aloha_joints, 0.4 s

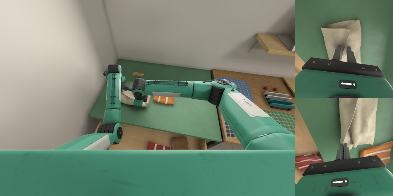R joints 64 13 -91 94 56 -82 5, 526 48 863, 15 4 -99, 97 -21 14, 2. L joints 32 -11 7 75 -15 -105 50, 659 207 827, 0 4 -100, 81 -58 -2, 20. Torso joints 725. Base. Head 0 55. Camera 128 0 1505, 57 0 -82, 0 -100 0
[0.550, -0.185, 0.122, 1.303, -0.265, -1.826, 0.872, 0.18, 1.118, 0.230, -1.593, 1.642, 0.970, -1.424, 0.094, 0.02, 0.725, 0.000, 0.000, 0.000, 0.000, 0.961]

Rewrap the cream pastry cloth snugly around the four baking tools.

[0.544, -0.185, 0.122, 1.318, -0.266, -1.830, 0.869, 0.13, 1.119, 0.230, -1.593, 1.644, 0.970, -1.425, 0.095, 0.04, 0.725, 0.000, 0.000, 0.000, 0.000, 0.961]
